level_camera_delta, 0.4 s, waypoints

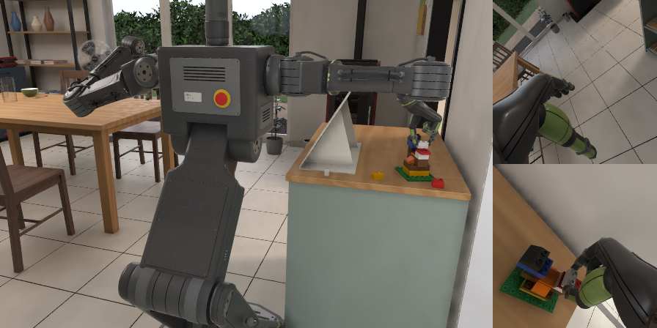R 567 333 1245, 0 100 -2, 100 0 -5, 15, tips 16 26 124, 16 66 125, 6 45 62, -10 42 56, -22 42 51. L -368 238 1632, 0 100 0, -35 0 -94, 96, tips 15 12 123, 21 -106 124, 4 -106 125, -13 -107 122, -28 -104 102. Base. Camera 1265, 0 31 95, 100 0 0

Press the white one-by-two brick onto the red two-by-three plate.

R500502500500499500485t502521494i502481494m500499500r500500500l500500500 L500500500 B500500500
